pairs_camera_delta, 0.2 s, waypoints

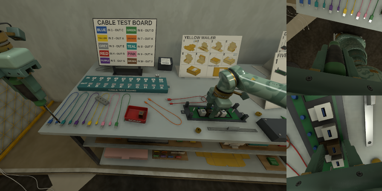R 344 84 559, 1 74 68, -4 68 -74, 41. L -307 -3 303, 0 74 68, 100 5 -5, 29. Base. Camera 474, 0 -74 -68

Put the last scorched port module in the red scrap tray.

R: position x=+0 y=+1 z=+1 rotation rx=+0.2 ry=-0.5 rz=+0.6 grip=-40 | L: position x=+0 y=+0 z=-1 rotation rx=+0.0 ry=-0.6 rz=-0.5 grip=-10 | base forward=+0 left=+0 turn_left=+0.0
